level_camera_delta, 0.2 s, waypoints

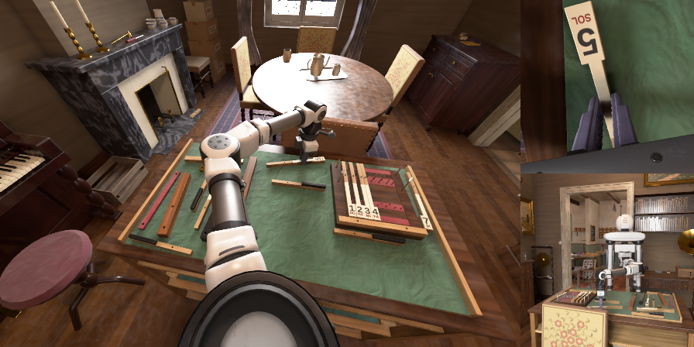R 179 548 579, 0 100 0, 13 0 -99, 12. Base. Head -1 47. Camera 581, 0 74 68, 100 0 0

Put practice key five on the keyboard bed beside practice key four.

R500492500500500500489 B500500500 E501499
